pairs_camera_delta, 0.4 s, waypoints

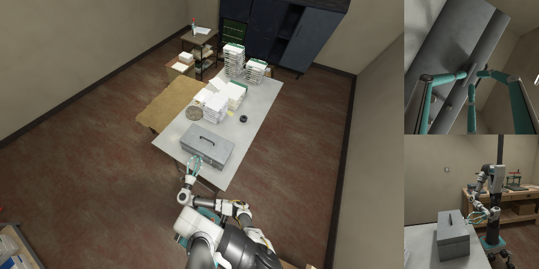R -33 179 1053, 29 -80 53, 2 -55 -84, 26, tips 0 -20 200, 17 9 200, -17 9 200. Camera 1142, 0 -52 -85

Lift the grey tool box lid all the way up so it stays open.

position x=+6 y=-8 z=+4 grip=+1 thumb thumb_x=+0 thumb_y=+0 thumb_z=+0 index index_x=+0 index_y=+0 index_z=+0 middle middle_x=+0 middle_y=+0 middle_z=+0
